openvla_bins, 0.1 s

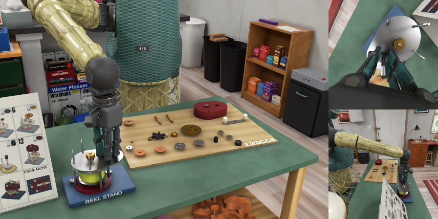R -161 116 961, -2 91 42, -77 -28 58, 21. Camera 631, 2 -91 -42

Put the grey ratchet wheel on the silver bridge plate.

128 128 128 128 128 128 72
